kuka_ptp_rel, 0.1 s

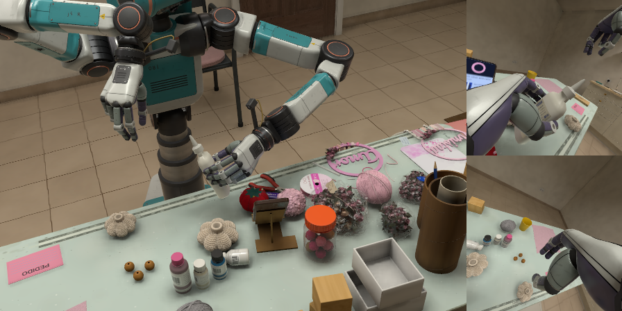R joints 150 36 -117 112 93 -90 103, 519 -152 318, 0 1 -100, 81 -59 0, 42, tips 15 19 122, 24 76 123, 6 76 123, -9 31 79, -18 32 70. L joints 74 56 -80 115 128 -13 10, 500 3 146, -26 -88 -39, -92 35 -18, 46, tips 16 -15 122, 21 -76 123, 4 -76 123, -13 -76 119, -27 -72 107. Torso joints 256. Camera 1444 -207 876, -78 22 -59, 33 94 -8

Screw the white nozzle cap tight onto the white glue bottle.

R: PTP_REL {A1 0.34, A2 1.53, A3 0.05, A4 0.56, A5 -0.45, A6 0.61, A7 -1.88}
R: GRIP(42.2)
L: PTP_REL {A1 4.20, A2 -0.81, A3 -2.82, A4 -0.49, A5 -3.32, A6 -2.72, A7 -0.55}
L: GRIP(31.4)
